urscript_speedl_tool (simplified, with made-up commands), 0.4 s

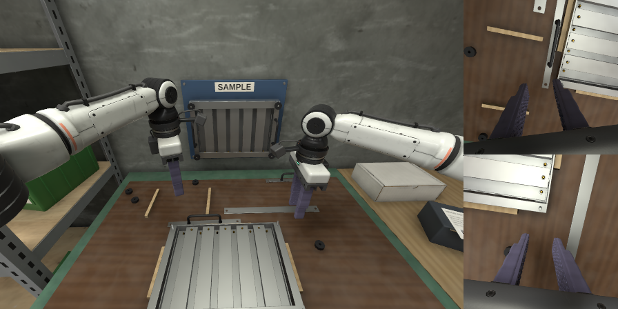R 184 403 373, -1 100 -1, -3 1 100, 38. L -155 353 409, 0 100 0, 36 0 -93, 40. Base. Camera 509, 0 52 86, 100 0 0

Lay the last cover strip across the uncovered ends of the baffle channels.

right: speedl(in_tool([-0.093, 0.159, -0.009, -0.02, -0.01, 0.00]), a=5)
right: rq_move(179)
left: speedl(in_tool([0.000, 0.000, 0.000, 0.00, 0.00, 0.00]), a=5)
left: rq_move(176)
set_base([0.000, 0.000, 0.000])
